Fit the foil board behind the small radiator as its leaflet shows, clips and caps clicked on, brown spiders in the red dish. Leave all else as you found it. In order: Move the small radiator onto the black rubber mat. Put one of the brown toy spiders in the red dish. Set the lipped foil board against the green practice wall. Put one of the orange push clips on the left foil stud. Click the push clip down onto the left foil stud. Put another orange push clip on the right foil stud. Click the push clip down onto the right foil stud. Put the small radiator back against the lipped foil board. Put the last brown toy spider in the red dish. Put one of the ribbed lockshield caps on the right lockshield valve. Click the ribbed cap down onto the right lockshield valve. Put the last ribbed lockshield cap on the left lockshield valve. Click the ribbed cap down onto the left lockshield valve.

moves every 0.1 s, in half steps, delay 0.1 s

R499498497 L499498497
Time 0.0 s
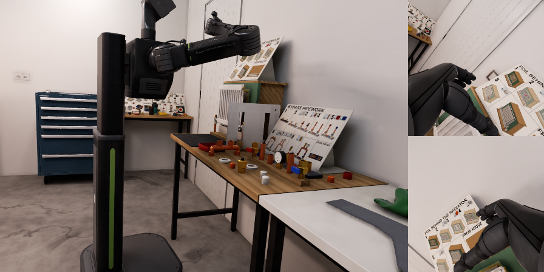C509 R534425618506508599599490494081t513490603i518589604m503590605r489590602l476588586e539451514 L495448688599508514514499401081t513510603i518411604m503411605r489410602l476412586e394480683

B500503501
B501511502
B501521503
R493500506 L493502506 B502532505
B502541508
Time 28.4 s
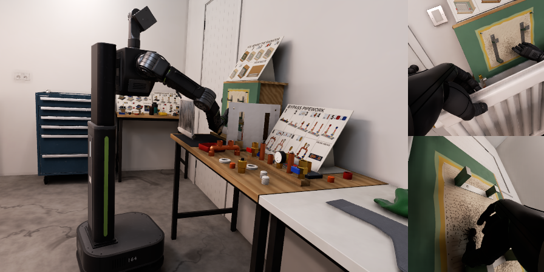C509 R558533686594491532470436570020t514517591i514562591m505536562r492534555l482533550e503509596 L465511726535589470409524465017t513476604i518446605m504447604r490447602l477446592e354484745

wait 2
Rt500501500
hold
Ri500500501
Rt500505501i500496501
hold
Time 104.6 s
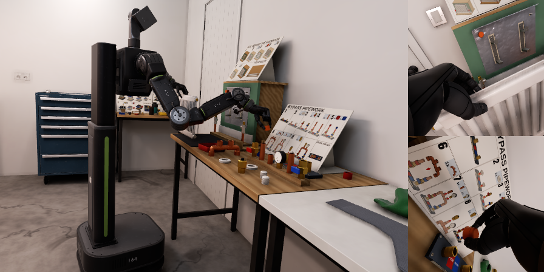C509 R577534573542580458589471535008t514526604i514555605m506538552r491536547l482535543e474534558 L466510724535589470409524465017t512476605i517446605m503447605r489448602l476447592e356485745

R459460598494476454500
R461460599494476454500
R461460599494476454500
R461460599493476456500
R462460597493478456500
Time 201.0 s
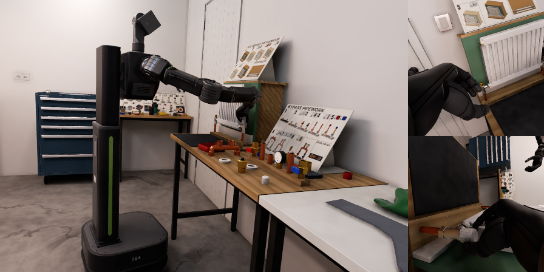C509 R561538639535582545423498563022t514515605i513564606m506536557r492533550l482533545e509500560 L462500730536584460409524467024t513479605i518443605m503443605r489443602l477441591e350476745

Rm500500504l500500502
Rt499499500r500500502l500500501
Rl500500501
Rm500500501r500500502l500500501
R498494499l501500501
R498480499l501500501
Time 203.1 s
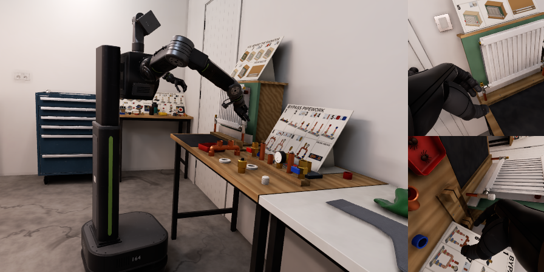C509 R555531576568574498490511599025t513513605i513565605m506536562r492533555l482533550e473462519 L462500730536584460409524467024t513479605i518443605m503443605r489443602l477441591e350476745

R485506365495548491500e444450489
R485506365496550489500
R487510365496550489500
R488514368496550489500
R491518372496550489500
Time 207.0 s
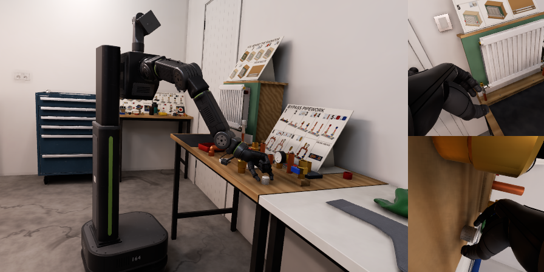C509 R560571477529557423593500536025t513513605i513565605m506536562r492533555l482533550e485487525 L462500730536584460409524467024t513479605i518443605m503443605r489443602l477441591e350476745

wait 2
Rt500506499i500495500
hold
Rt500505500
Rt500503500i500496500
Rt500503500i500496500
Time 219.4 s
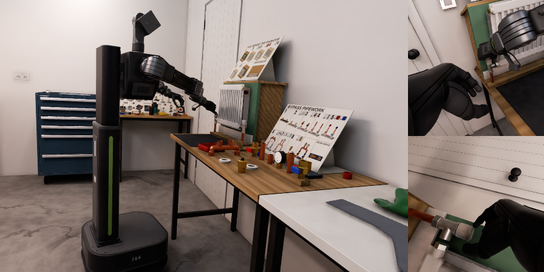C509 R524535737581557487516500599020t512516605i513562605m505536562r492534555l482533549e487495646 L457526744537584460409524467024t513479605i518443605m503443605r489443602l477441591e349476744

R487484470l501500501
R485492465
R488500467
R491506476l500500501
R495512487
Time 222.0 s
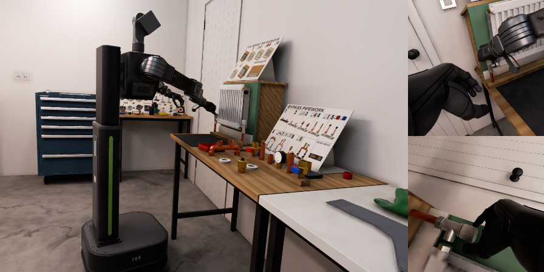C509 R524539738581557487516500599020t512516605i513562606m505536562r492534555l482533550e485498647 L457526744536584460409524467024t513479605i518443605m503443605r489443602l477441591e349476744

hold
hold
Rt500505500i499493499
hold
Rt500505500i500494500
Rt500505500i500495500
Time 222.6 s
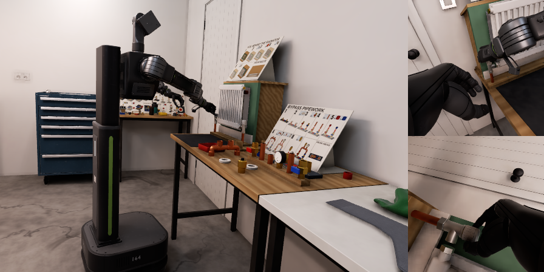C509 R524539738581557487516500599013t513521605i513557605m505536562r492534555l482533550e485498647 L457526744537584460409524467024t513479605i518443605m503443605r489443602l477441591e349476744

Ri500501500
Rt500502499i500496499
Rt500506498i501491498m500500499r500500499l500500499
Rt501511497i502487497m500500497r500500497l500500498
Rt501511497i502487496l501500498
R498494495t501512497i502487496m500500497l501500498
R498490495m500500497r500500498l501500498
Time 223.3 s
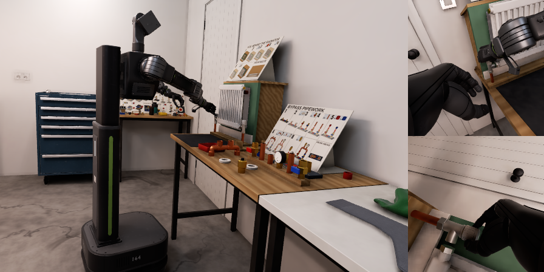C509 R524539738581557487516500599010t513523604i513555605m505536559r492534553l483533548e485498647 L457526744537584460409524467024t513479605i518443605m503443605r489443602l477441591e349476744

R498488495r500500498
R497488497m500500497r500500498l500500498
hold
R497490497t498512497m500500498r500500498l500500498
hold
Rm500501498r500501498l500501498
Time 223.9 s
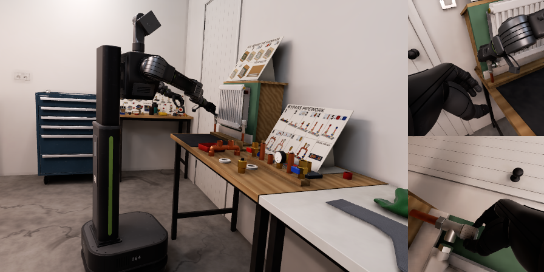C509 R524539738581557487516500599010t515523605i513555605m505537554r492534549l482533544e485497646 L457526744536584460409524467024t513479605i518443605m503443605r489443602l477441591e349476744

hold
Rt498509498i501491498 Lt499502499i500497500m500497500r500497500l500497500
Rt499503499i500497499m500499501r500499500l500499501 Lt499507499i500492500m500492500r500492500l500492500
Rt500499500i500501500r500499501 Lt500513500i500487500m500487500r500489500l500487500
Ri500501500 Lt500514500i500486500m500486500r500488500l500488500
R498498495t499498500i500502500 Lm500491500r500490500
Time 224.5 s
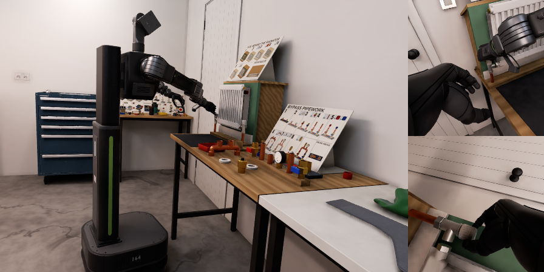C509 R524538738581557487516500599013t515521605i513557606m505536554r492534549l482533544e485497646 L457526744537584460409524467048t513491605i518430605m503430605r489431602l477427592e349476744

Rt499498500i500502500
Rt499495500i500505500m500500501r500500501l500500501
Rt499490500i500510500m500500505r500500503 Ll500499500
Rt499487500i500512500m500500505l500500501
Rm500500505l500500503
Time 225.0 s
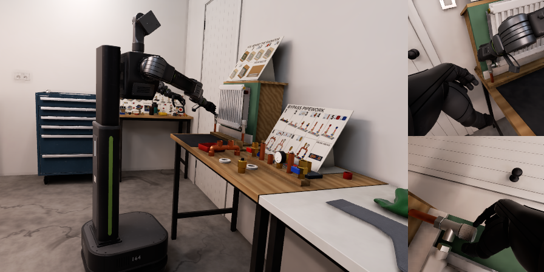C509 R524538738581557487516500599027t514512605i513567606m505536558r492533551l482533545e485497646 L457526744536584460409524467057t513496604i518426605m503426605r489425602l477424591e349476744

Rt499495500i499505500m500501504r500500502
Rl500500503
Rr500500502
Rr500500502l501500502
R497498497
R495490496
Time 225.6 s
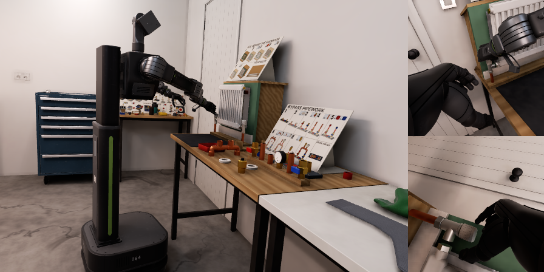C509 R524538738581557487516500599036t513506605i512572606m505537562r492533555l482533550e485497646 L457526744537584460409524467057t513496604i518426605m503426605r489425602l477424591e349476744

R490478493e507488499
R473466486e518482493
R455460478
R438460462
R430462445
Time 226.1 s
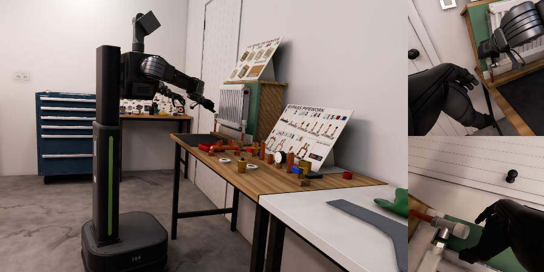C509 R518532735581557487516500599035t513506605i512572606m505537562r492533555l482533550e490495644 L457526744537584460409524467057t513496604i518426605m503426605r489425602l477424591e349476744

R428466425500500500500e550464461
R431472404e554384467
R438480388e537322479 Le504504502
R450490380e511310490
R471494407e497366492
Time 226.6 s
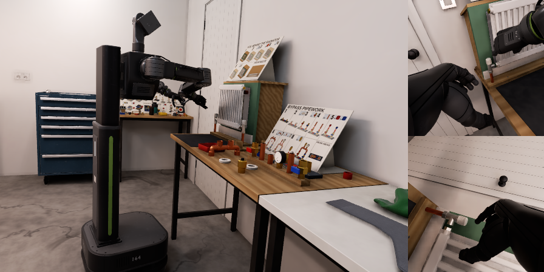C509 R503527717582556490513498599035t513507605i512572606m505537562r492533555l482533550e499472638 L457526744536584460409524467057t513496604i518426605m503426605r489425602l477424591e349477744

R487498444e493430497
hold
R501500492
hold
hold
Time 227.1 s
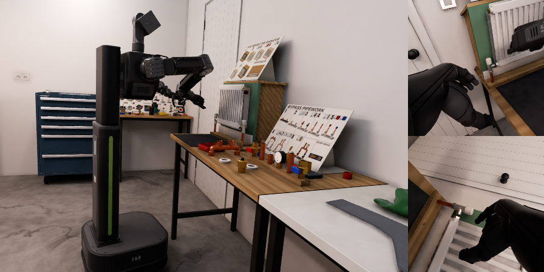C509 R502527711581557487516500599035t513507605i512572606m505537562r492533555l482533550e498463637 L457526744536584460409524467057t513496604i518426605m503426605r489425602l477424591e349477744

hold
hold
R496496498
hold
hold
R499498497
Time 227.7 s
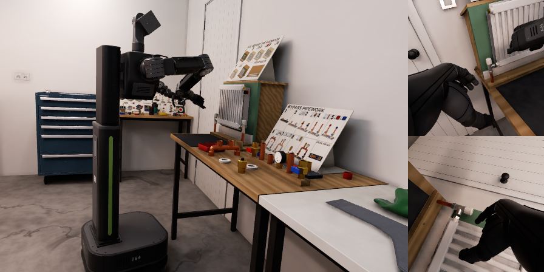C509 R502526711581557487516500599035t513507605i512572606m505537562r492533555l482533550e498463637 L457526744536584460409524467057t513496604i518426605m503426605r489425602l477424591e349476744

hold
hold
hold
hold
hold
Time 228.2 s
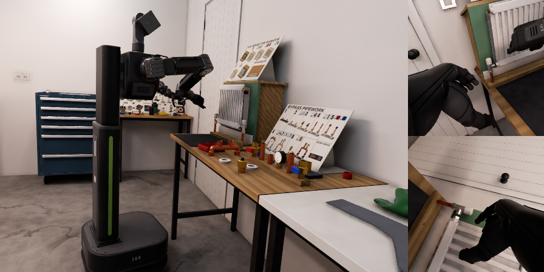C509 R502526711581557487516500599035t513507605i512572606m505537562r492533555l482533550e498463637 L457526744537584460409524467057t513496604i518426605m503426605r489425602l477424591e349476744

hold
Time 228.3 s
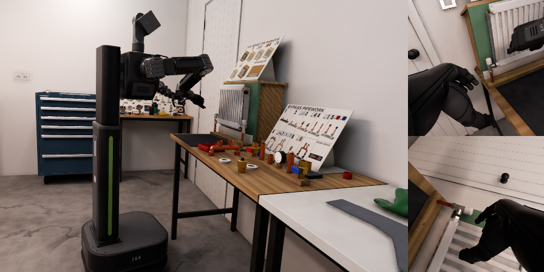C509 R502526711581557487516500599035t513507605i512572606m505537562r492533555l482533550e498463637 L457526744537584460409524467057t513496604i518426605m503426605r489425602l477424591e349476744

hold
hold
hold
hold
hold
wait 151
done
